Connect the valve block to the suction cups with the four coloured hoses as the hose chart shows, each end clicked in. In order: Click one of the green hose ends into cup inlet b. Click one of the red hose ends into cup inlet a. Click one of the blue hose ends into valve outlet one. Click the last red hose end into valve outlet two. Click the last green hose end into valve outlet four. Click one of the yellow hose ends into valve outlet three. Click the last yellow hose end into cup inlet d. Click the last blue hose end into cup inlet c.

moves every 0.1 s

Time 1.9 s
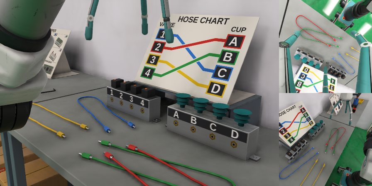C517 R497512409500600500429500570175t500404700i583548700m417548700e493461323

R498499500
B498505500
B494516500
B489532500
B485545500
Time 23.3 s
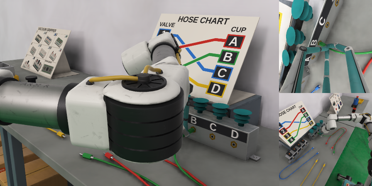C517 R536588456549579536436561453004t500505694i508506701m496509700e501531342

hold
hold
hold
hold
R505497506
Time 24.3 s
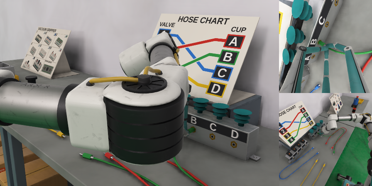C517 R535588455550579536437562454001t500504694i508504701m496507700e500531340

R496498497
hold
hold
hold
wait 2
R498497499
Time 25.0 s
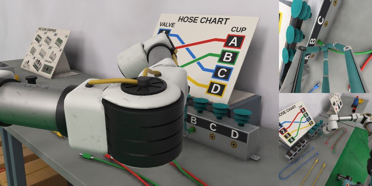C517 R534588455551578537437563454000t500502695i507502701m495504700e500532339

hold
hold
R498497499t500525487i453475469m546472469
Rt500509495i472487484m526484484
Rt500490503i497501496m501498497
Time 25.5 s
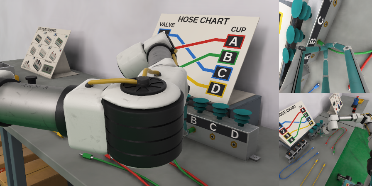C517 R534587454551578537437563454000t500501695i508501700m495503700e500531338

Rt500483504i506506499m492504499
Rt500484505i507508500m491505500
Rt500489503i505506501
Rt500498501m497502501
hold
Rm501500500
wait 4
R499499501
hold
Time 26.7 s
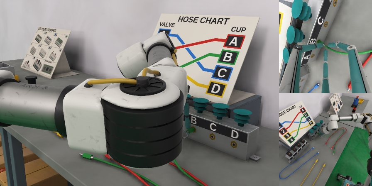C517 R534587454551578537437563454018t500484700i513508699m487508700e500531338

hold
hold
hold
R498494499500493500500
R497490497500486500500
R494484493500477500500
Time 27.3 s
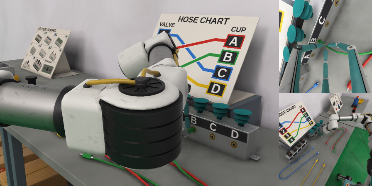C517 R534587454550578538439563452018t500484700i513508699m487508700e499531337

R491481491501470499500
R488480489501466499500
R485480488501465499500
R482482487501464500500
R480485487502464500500
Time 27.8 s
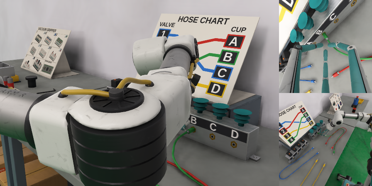C517 R528580451528578556466563430018t500484700i513508699m487508700e492531323

R479488486502463500500
R478492486502463500500
R477495487502463500500
R476500488502463500500
R477503488502464500500
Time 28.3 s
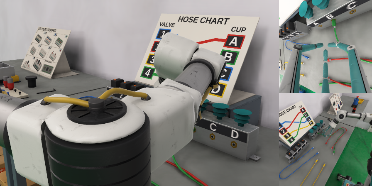C517 R518577446498577564502564423018t500484700i513508699m487508700e488532317

R478507489501464500500
R479511490501464500500
R480514492501463500500
R483517493501463500500
R487517495501464500500e518507530
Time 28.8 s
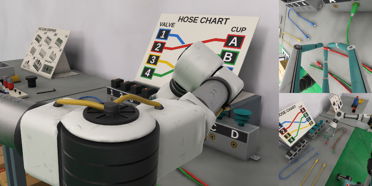C517 R508582442468576556538565434018t500484700i513508699m487508700e491535321

R491515497501468501500
R494512499500473501500
R496507499500482500500
R497503500
hold
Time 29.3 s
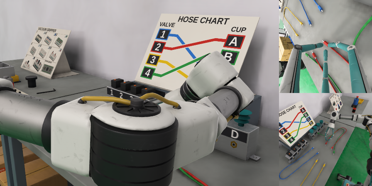C517 R505587440450575543557566451018t500484700i513508699m487508700e496536331

hold
hold
R499504500
R499510500
R499517500
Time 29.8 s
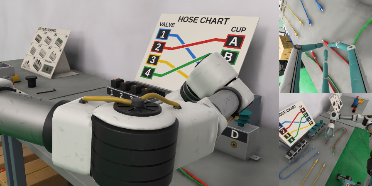C517 R505588440450576542558566451018t500484700i513508699m487508700e497537331

R499520500
R498517500
R498513500
hold
hold
